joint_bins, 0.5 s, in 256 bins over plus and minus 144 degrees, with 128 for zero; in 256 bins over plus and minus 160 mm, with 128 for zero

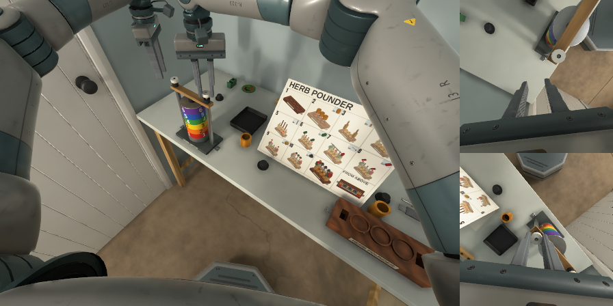R joints 106 -9 -99 59 -71 88 -124, 639 163 270, 0 0 -100, -19 98 0, 26. L joints 99 36 -92 58 -86 96 -58, 762 366 258, 0 0 -100, -99 -16 0, 41. Torso joints 708. Base. Head 8 52. Camera 132 13 626, 61 9 -79, 14 -99 0

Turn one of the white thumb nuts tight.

129 128 125 128 130 126 164 42 128 128 128 128 128 128 128 81 128 128 128 128 128 128
